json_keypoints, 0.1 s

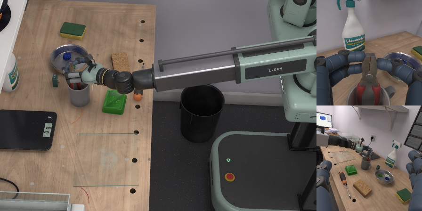R 586 -209 338, 61 79 -7, 78 -58 25, 126, tips 0 -75 146, 12 74 147, -12 74 147. L 903 111 161, 84 -48 -23, -50 -86 -3, 16, tips 0 19 129, 12 -13 129, -12 -16 131. Camera 622 1376 1474, -2 -64 -77, -100 -2 5
{"right": {"points": [513.3, -303.4, 346.6, 529.4, -166.3, 320.3, 643.2, -250.7, 356.1], "thumb": [0.0, -74.9, 145.6], "index": [11.5, 73.6, 146.8], "middle": [-11.5, 73.6, 146.8]}, "left": {"points": [801.9, 169.1, 188.3, 894.2, 95.4, 160.4, 912.3, 126.5, 161.3], "thumb": [0.0, 18.6, 129.1], "index": [11.5, -13.0, 128.6], "middle": [-11.5, -15.8, 130.7]}}

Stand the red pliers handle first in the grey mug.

{"right": {"points": [513.4, -303.3, 346.8, 529.4, -166.2, 320.5, 643.2, -250.5, 356.4]}, "left": {"points": [802.0, 168.9, 188.3, 897.6, 100.8, 160.7, 909.2, 120.8, 161.4], "thumb": [0.0, 19.8, 129.2], "index": [11.5, -14.0, 128.6], "middle": [-11.5, -16.8, 130.7]}}
